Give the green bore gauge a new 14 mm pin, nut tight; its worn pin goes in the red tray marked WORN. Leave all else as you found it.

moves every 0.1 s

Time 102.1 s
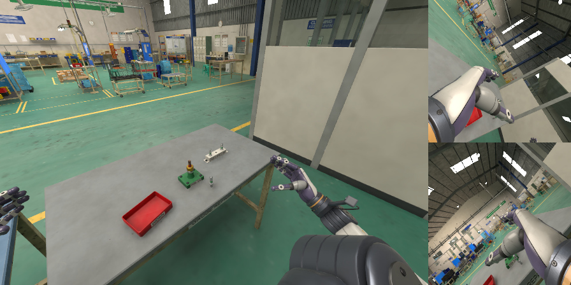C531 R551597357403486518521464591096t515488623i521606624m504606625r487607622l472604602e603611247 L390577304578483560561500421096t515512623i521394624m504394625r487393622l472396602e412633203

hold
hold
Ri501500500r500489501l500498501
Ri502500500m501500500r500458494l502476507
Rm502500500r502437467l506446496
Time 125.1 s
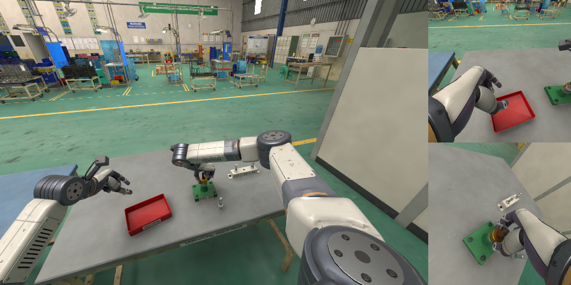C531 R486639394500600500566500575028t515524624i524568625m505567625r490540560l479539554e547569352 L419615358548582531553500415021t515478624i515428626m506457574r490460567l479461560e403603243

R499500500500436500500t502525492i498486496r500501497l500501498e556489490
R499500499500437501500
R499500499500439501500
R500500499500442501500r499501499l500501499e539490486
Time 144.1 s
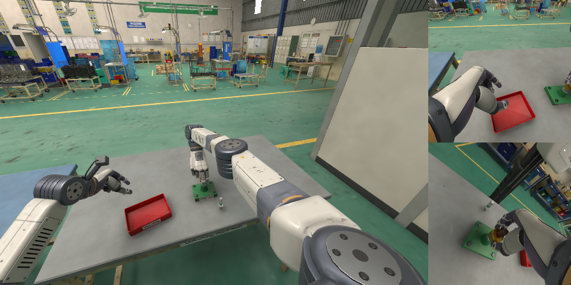C531 R486638393499600499527500404029t516524625i524569625m506567625r490543556l478542551e512575348 L419615357548582531553500415021t515478624i515428626m506457574r490460567l479461560e403603243

R501500500500512499500t500498500i500502500m500502500
R501500500501524499500t500496500i500504500m500504500
R502501501501541499500t500496500i500506500m500507500r500498502l500499502e549497512
R503500502501555500500t499497499i500504500r500499504l500499503
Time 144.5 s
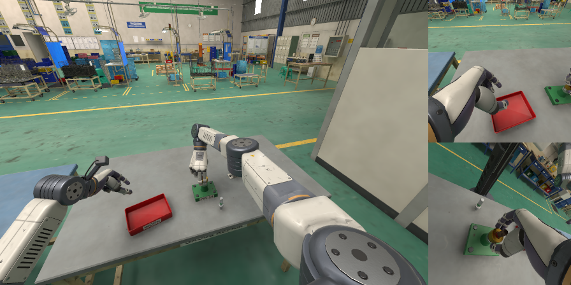C531 R486639393501600500487500401040t516519625i524574625m507573625r490542557l478541552e521575350 L419615357548582531553500415021t515478624i515428626m506457574r490460567l479461560e403603243

R503500501500562500500m500503500r501497505l501498506
R502498501500564501500t499500500r500499506l501499504e587498499
R500498500500564501500t500501500l500500503
R500498500500564501500r500501503l500500502
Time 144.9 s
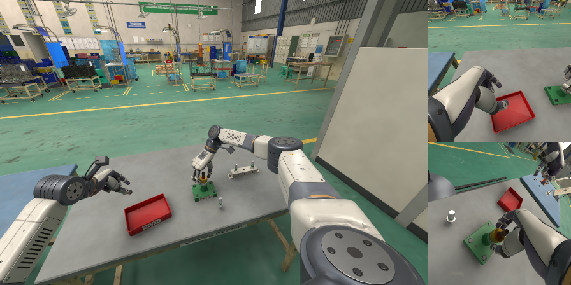C531 R486639394501600500423501436042t515518624i524575625m507575625r490540563l478540557e551574351 L419615357548582531553500415021t515478624i515428626m506457574r490460567l479461560e403603243

R500499499500559501500t500501500r500500502
R500499500501554501500r500500502e549484485
R500500500501548501500l501500501
R500499500501542501500r500500501
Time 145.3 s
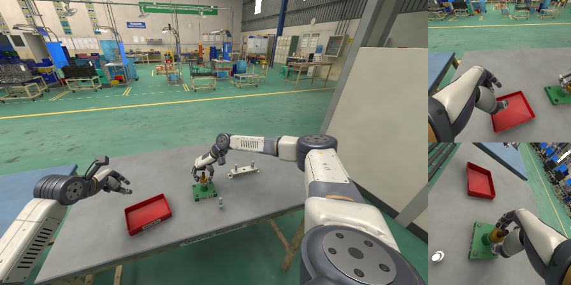C531 R486638394502600499400502506041t515519624i524575625m507575625r490540565l478540558e571569346 L419615357548582531553500415021t515478624i515428626m506457574r490460567l479461560e403603243

R500500499501537501500
R500500499501535501500l500499501
R500500500500535501500e504491499
R499499500500534501500
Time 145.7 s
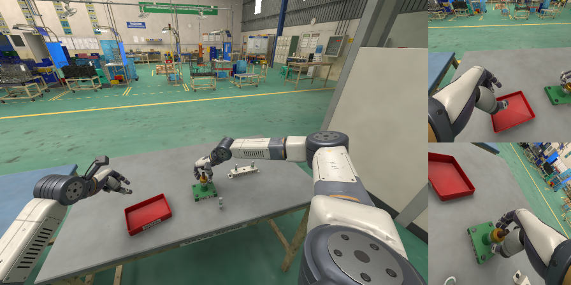C531 R486639393501600499418501558041t515519624i524575625m507575625r490540566l479539560e576566344 L419615358548582531553500415021t515478624i515428626m506457574r490460567l479461560e403603243

R499499500500534500500
R499500500500536500500
R499500501500542500500
R499500501501547500500e477504510
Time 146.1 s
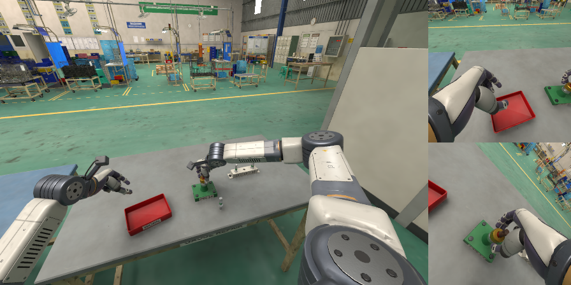C531 R486638393500600499451501587041t515519624i524575625m507575625r490540566l479539560e574566345 L419615358548582531553500415021t515478624i515428626m506457574r490460567l479461560e403603243

R500500500501553500500
R500500501500558500500
R500500500500562499500e449507515
R499501500499564499500
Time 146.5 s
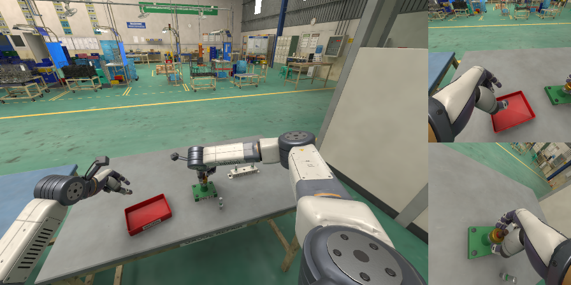C531 R486638394499600500536500593041t515519624i524575625m507575625r490540566l479539560e559569350 L419615357548582531553500415021t515478624i515428626m506457574r490460567l479461560e403603243

R499500500499564499500
R500501499499564499500
R500501499499564499500e448512501
R500501499499564499500
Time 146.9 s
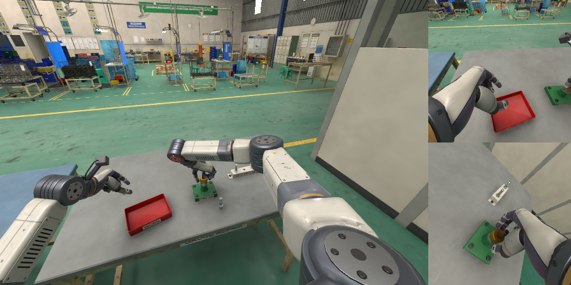C531 R486638394499600501591501542041t515519624i524575625m507575625r490540566l479539560e538574352 L419615357548582531553500415021t515478624i515428626m506457574r490460567l479461560e403603243

R500500499499556499500
R500501498499543499500e469503497
R500500499499527500500
R500499500500513500500
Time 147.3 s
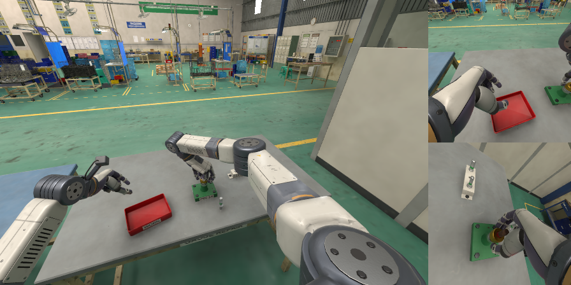C531 R486638393500600500598500479041t515519624i524575625m507575625r490540566l479539560e526575351 L419615357548582531553500415021t515478624i515428626m506457574r490460567l479461560e403603243

R500500500500504500500
hold
R500500500
Rt500505500i500496500m500495500
hold
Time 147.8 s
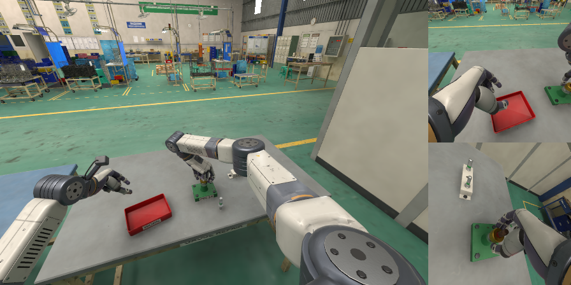C531 R486638393500600500597500478039t515520624i524574625m507573625r490540566l479539560e525575351 L419615357548582531553500415021t515478624i515428626m506457574r490460567l479461560e403603243

Ri500496500m500495500
R500500500499499500500t500504500i500496500m500495500
Rt500499500i500496500m499500500
R500500500500498500500t500503499i499499500m500498499
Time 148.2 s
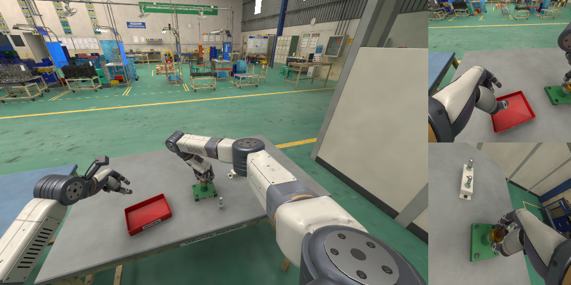C531 R486638393500600499598500479032t515522625i524569625m506569626r490540566l479539560e525575351 L419615358548582531553500415021t515478624i515428626m506457574r490460567l479461560e403603243

R500501500500496500500t501514497i499495499m500494498r500500498l500501498
R500501500500487500500t501523494i499491498m500489497r500500497l501500497
R500500500500476500500i499490497m499490496r500500497l501501497
R500500500500459501500t501522494i499489497m499488496r500500497l501501497e528491504
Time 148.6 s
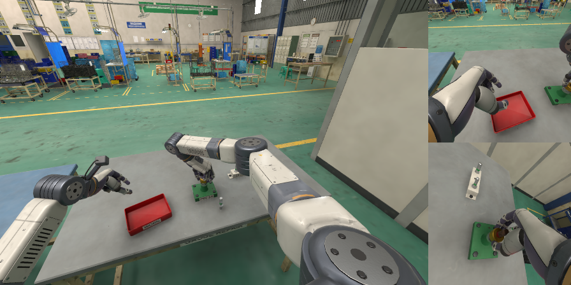C531 R486638393500600500600500490029t516525624i524569625m506568625r490540564l479539557e528575351 L419615357548582531553500415021t515478624i515428626m506457574r490460567l479461560e403603243

R500500501500446501500r500500497
R500500500500438501500t501523493i498489497r500500497l500500498
R500500500501436500500t501525492i498488497m500487495r500500497l500500498e549484500
R500500500500436500500l500500498
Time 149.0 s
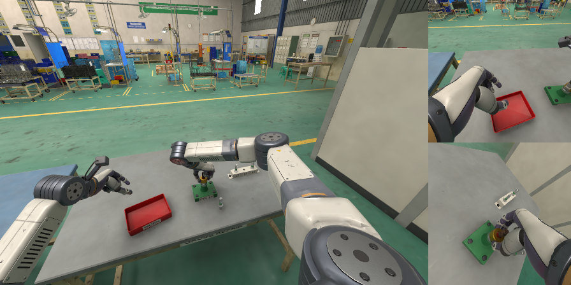C531 R486638394500600500580500560028t516525624i524569625m505568625r490540560l479540554e544570353 L419615358548582531553500415021t515478624i515428626m506457574r490460567l479461560e403603243

R500500500500436500500r500501497l500501498
R500500500500436501500l500501498
R500500500500437501500e552490485
R500500500500441501500r500501499l500501499
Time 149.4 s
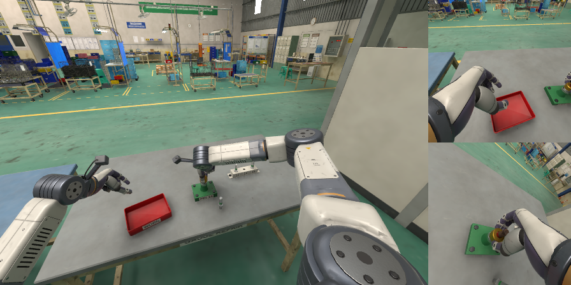C531 R486638393500600499494501600028t516525624i524569625m505568625r490541557l478541551e565566349 L419615358548582531553501415021t515478624i515428626m506457574r490460567l479461560e403603243

R499500500500447501500
R499500500500453501500e521494491
R500500500500460501500r499502499
R500500499500466501500
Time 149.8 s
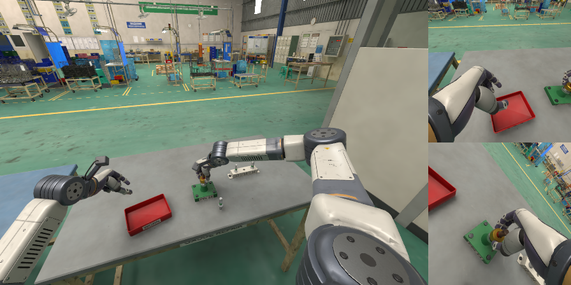C531 R486639393500600500433501574028t515525624i524569625m505568625r490542556l478542551e575564345 L419615357548582531553500415021t515478624i515428626m506457574r490460567l479461560e403603243

R499500499500468500500
R499500500500468500500
R500500500500467500500
R499500500500467500500
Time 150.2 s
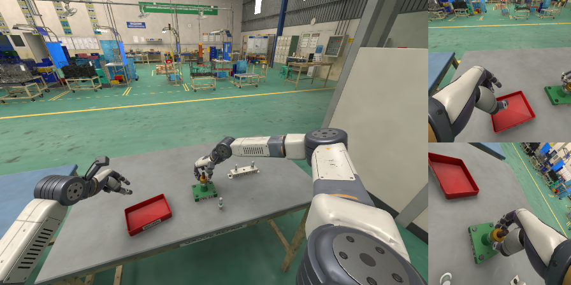C531 R486639393500600500410501544028t515525624i524569625m505568625r490543556l478542551e575564345 L419616357548582531553500415021t515478624i515428626m506457574r490460567l479461560e403603243

R499500500500466500500e489515504
R499500500500463501500
R499500500500456501500
R499500500500450500500
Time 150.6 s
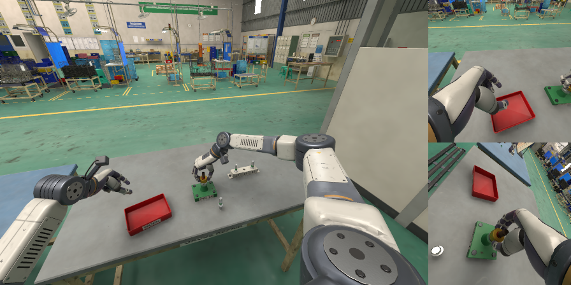C531 R486638394500600500400500497028t515525624i524568625m505568625r490543556l478542551e568570347 L419615357548582531553500415021t515478624i515428626m506457574r490460567l479461560e403603243

R499500500500444500500
R499500499500439500500
R499500499500436500500t500525492m501488496
R499501499500435499500
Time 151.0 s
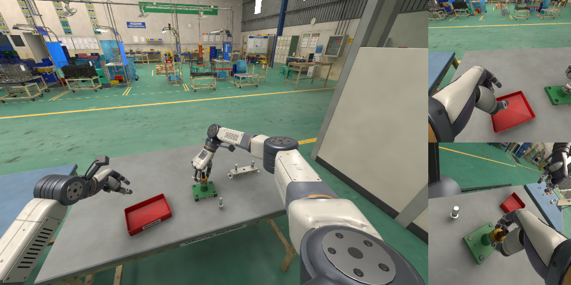C531 R486638394499600500439499420028t515525624i524568625m506568625r490543556l478542551e544574352 L419615357548582531553500415021t515478624i515428626m506457574r490460567l479461560e403603243

R499501499500435498500
R500500499500438498500
R500498499500452498500
R500497499500469498500
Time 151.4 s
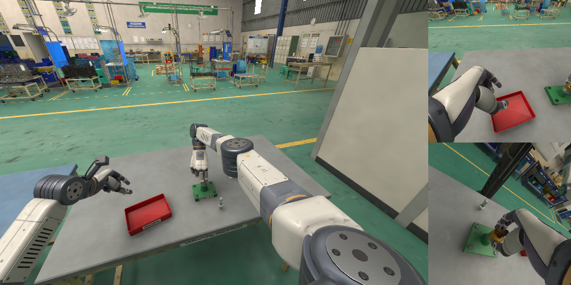C531 R486638393499600499515499401028t515525624i524568625m507568625r490543556l478542551e515575349 L419615357548582531553500415021t515478624i515428626m506457574r490460567l479461560e403603243

R500497499501484499500
hold
hold
R500498500500500498500
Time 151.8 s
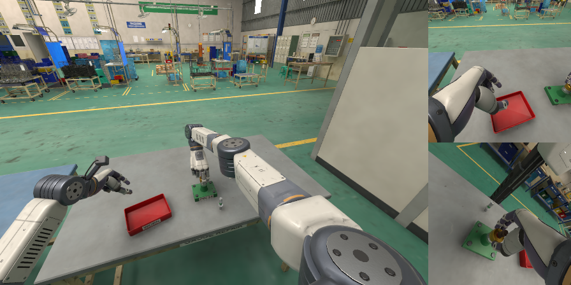C531 R486638393499600499529500404028t515525624i524568625m507568625r490543556l478542551e514574348 L419615357548582531553500415021t515478624i515428626m506457574r490460567l479461560e403603243

hold
hold
hold
R500500499t501513497i499494499m500494498
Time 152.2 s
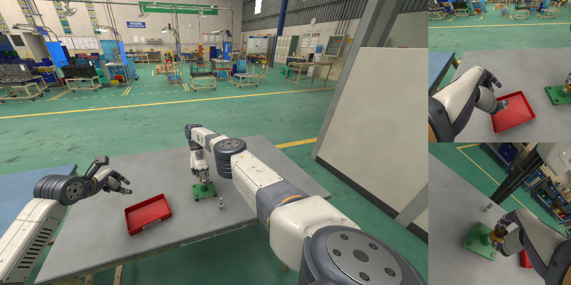C531 R486638393500600499529499404028t514525624i524568625m507568625r490543556l478542551e511574347 L419615357548582531553500415021t515478624i515428626m506457574r490460567l479461560e403603243

R500500499501503499500t501500500i500500501m500499500
R500500500501512499500t500498500i500502500m500502500
R500500501501524499500t499497500i500504500m500505500e517497505
R501501501501539500500t499496500i500506500m500507500r500499502l500499501
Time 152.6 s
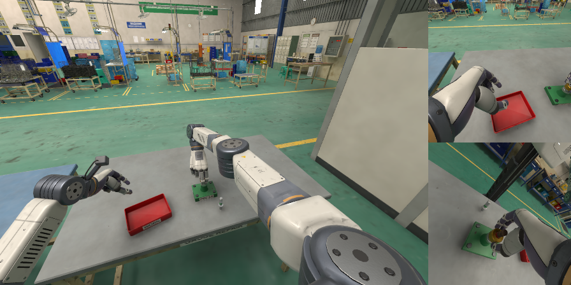C531 R486638393500600500514500401034t515521624i524570625m507570625r490543556l478542551e514574349 L419615358548582531553500415021t515478624i515428626m506457574r490460567l479461560e403603243

R502501501500551500500i500505500r501496504l501498505
R503499501500558500500t500498500m499502500r500499505l500499503
R502499501500558500500t501500500r500499503l501499505
R501498500500549501500r500501504l501499504e565498497
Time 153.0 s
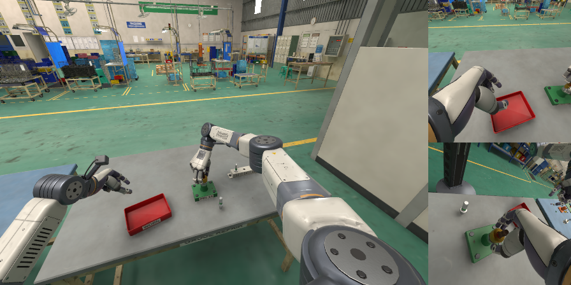C531 R486638393501600500444500417042t515518624i524575625m506575625r490541561l478540555e541574352 L419615357548582531553500415021t515478624i515428626m506457574r490460567l479461560e403603243

R500498499500536501500i499500500
R500499500500521501500r500500503l500500502
hold
Rr500500502l500500501
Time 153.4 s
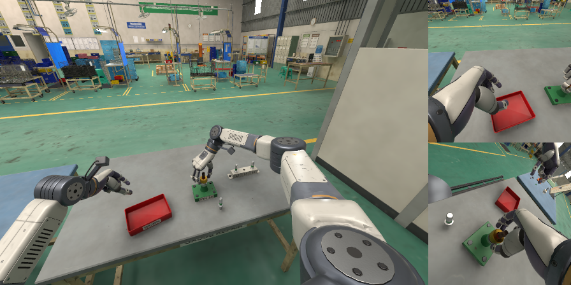C531 R486638393500600499420500440042t515518624i523575625m506575625r490541564l479540559e554574351 L419616358548582531553500415021t515478624i515428626m506457574r490460567l479461560e403603243

Rr500500501
Rr500499501
Rt500505500i500495500m500495500
hold
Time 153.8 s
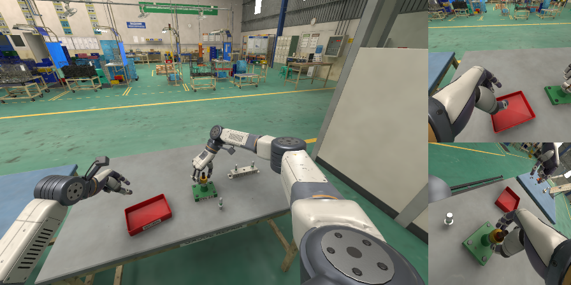C531 R486638393500600500420499440039t515520625i523574626m506574625r490540566l479539559e554574351 L419616358548582531553500415021t515478624i515428626m506457574r490460567l479461560e403603243

Rt500505500i500495500m500495500
R500500500500499499500t500499500i500495500m500495500
Rt500499500i500495500m500495500
R500500500500498500500t500506499i500498499m500498499
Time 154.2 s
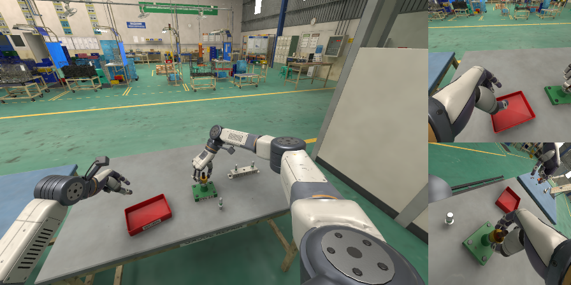C531 R486638393500600500420500440033t515521625i523569626m506569626r490540566l479539559e553574351 L419616357548582531553500415021t515478624i515428626m506457574r490460567l479461560e403603243

R500501500500492500500t501518496i500495498m500495497r500501498l500500498
R500501500500482500500t502526493i499491497m500491496r500500497
R500500500501467500500t502526492i498488497m500488496r500500497l501500497
R499500500501453500500r500500497
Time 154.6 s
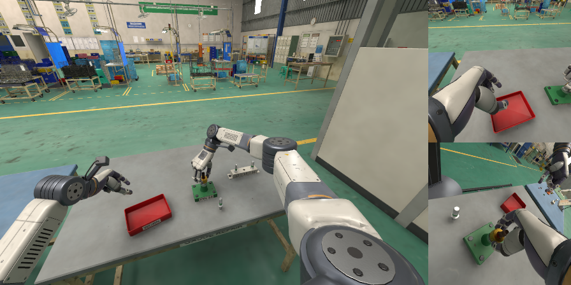C531 R486638393500600500437500422029t515525624i524568625m506568625r490540563l479540557e545575352 L419616357548582531553500415021t515478624i515428626m506457574r490460567l479461560e403603243

R499501500500443499500m500487495r500500497l501501498
R499501499500438499500i499487496r500500497l500500498
R500499499500446499500t503525492r500500497l500500498
R500498499500461499500
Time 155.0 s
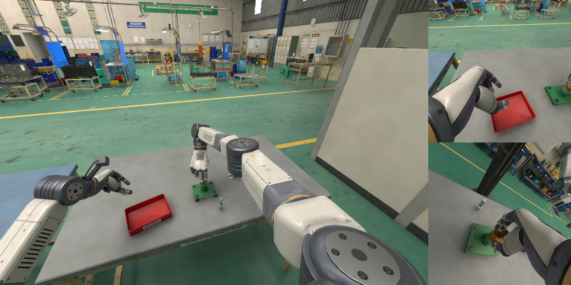C531 R486638393499600500509500400028t515524624i524568625m507568625r490540560l479540554e518575350 L419616357548582531553500415021t515478624i515428626m506457574r490460567l479461560e403603243

R500497500500478499500i498488497m499488496r500501497l500501498
R500497500500490499500
hold
Rr499501499l500501498
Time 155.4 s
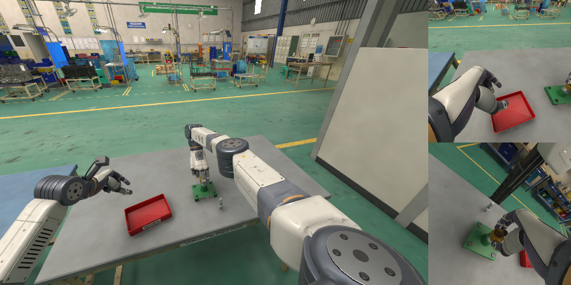C531 R486638393500600500528500404028t516525624i524568625m506568625r490541557l478541552e513574348 L419616357548582531553500415021t515478624i515428626m506457574r490460567l479461560e403603243

hold
R500499500 L501500501500499500500t500499500i500502500
R501489500r500502499e509490504 L508500507500496499500t500494499i500507499m500500499r500500499l500500499
R501478500e514483506 L516500515501493498500t500499500i500502500m500499500
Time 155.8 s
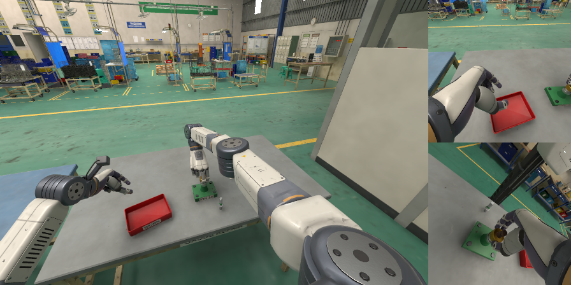C531 R486636393500600500528500404028t516525624i524568625m506568625r490542556l478542551e514573349 L420616358548582532555500416018t515477624i515431626m506457574r490460566l479461560e404603244

R501470500e513476507 L526500525501489498500t500499500
R501468500500502500500e511477505 L532499531502486498500e520489525
R500468500500512500500e514479505 L534499533502485498500e516480526
R500469500499524500500e520484505 L530499530502486498500l500500501e515477525
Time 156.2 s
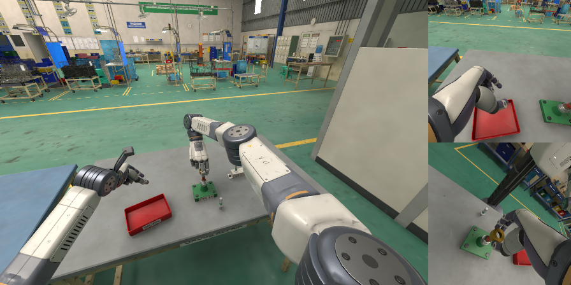C531 R486624393500600500523500403028t516525624i524568625m506568625r490543556l478542551e519564351 L431615370544580541568500427018t515476624i515431626m506456574r490460566l479461559e411599253

R501472502498534501500e525489505 L524499523502489498500e514480521
R503477504497539502500e530493504 L517499516501492499500e511484515
R504485508495541503500e532498503 L509500509501495500500e506490509
R505493510493541504500e533502502 L504500504500498500500
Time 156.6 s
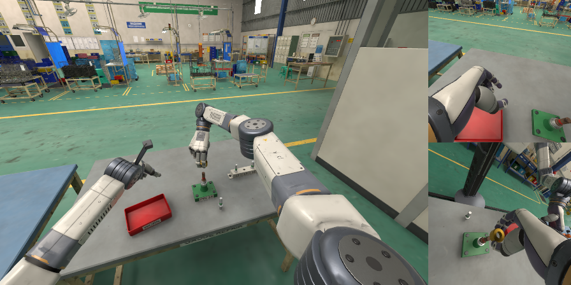C531 R487615395498600497473496404028t516525624i524568625m506568625r490543556l478542551e530561353 L438615378540578548577500436018t515476624i515431626m506456574r490460566l478461560e415593259

R505498511492541505500
R506499511492541505500
R507498511492541505500 L500499499
R507497511493541505500
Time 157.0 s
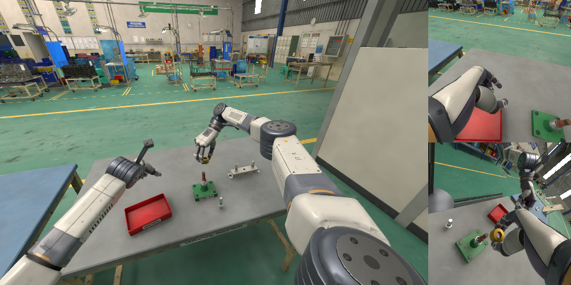C531 R489613399488599489426484434028t516525624i524568625m506568625r490543556l478542551e547562353 L438615378540578548577499436018t515476624i515431626m506456574r490460566l478461560e416592260

R507498510493541505500
R506498510493541505500e553499487
R506499511492542504500e549497484
R506499511490541504500e543497483
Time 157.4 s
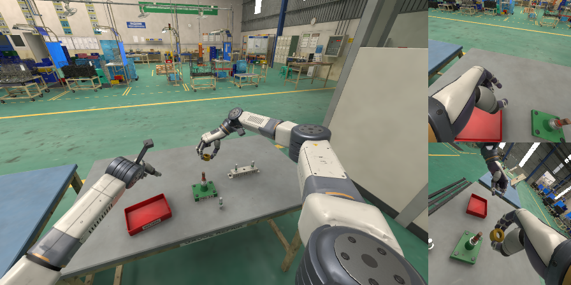C531 R490613403478597489405476478028t516525624i524568625m506568625r490543556l478542551e567563348 L438615378540578548577500436018t515476624i515431626m506456574r490460566l478461560e416592260

R507501512488540504500e535499484
R507502513486539504500e528497487
R507503514483538504500
R508504514481537504500
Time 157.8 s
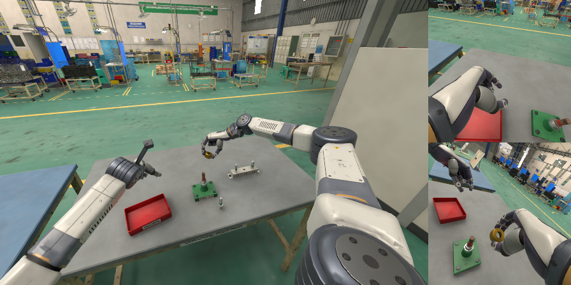C531 R493613408466593485413474542028t516525624i524568625m506568625r490543556l478542550e578562343 L438615378540578548577500436018t515476624i515431626m506456574r490460566l478461560e416592260

R508504514481537504500
R508504513481537504500
R507504513482536504500 L500500500
R506503512482533504500
